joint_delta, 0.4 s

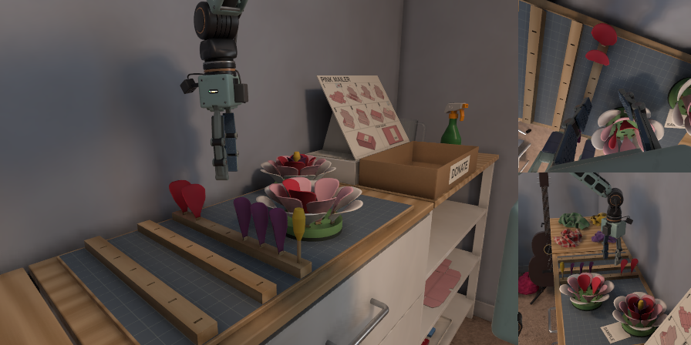R joints 0 47 -9 80 8 55 -45, 608 -67 952, -2 -1 -100, 54 -84 -1, 62. Torso joints 415. Base. Camera 75 369 1108, 69 -68 -25, -71 -70 -3

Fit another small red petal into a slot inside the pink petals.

R450607443307562591809500 B500500500
